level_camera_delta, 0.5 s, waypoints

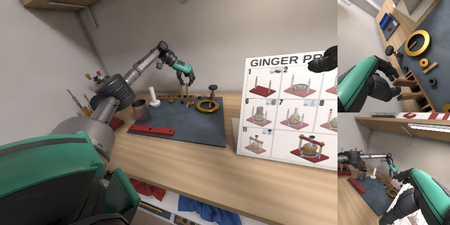R 191 94 99, -48 77 42, -13 -54 83, 96, tips 15 -12 123, 21 106 124, 4 106 125, -13 107 122, -28 104 102. L 60 255 626, 9 97 25, -95 0 32, 18, tips 15 -31 125, 24 -63 125, 6 -63 126, -10 -40 66, -22 -39 59. Base. Head 46 26. Camera 366, -10 57 81, 99 17 0

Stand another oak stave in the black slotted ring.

R500500500 L500508500500500500499t500500500i500500500r500499499l500500500 E499500
